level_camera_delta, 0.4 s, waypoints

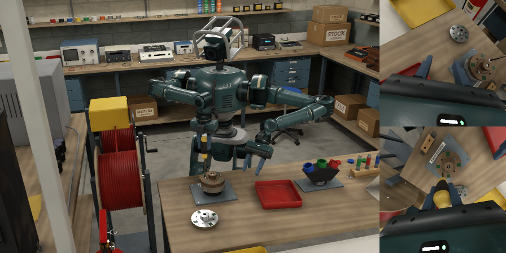R 40 715 1359, 0 100 0, 91 0 -42, 29. L 232 802 1296, -43 71 -56, -79 0 61, 50. Base. Camera 962, -1 42 91, 100 3 0

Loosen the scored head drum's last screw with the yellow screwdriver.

R497503500500389500471 L500500500 B500500500
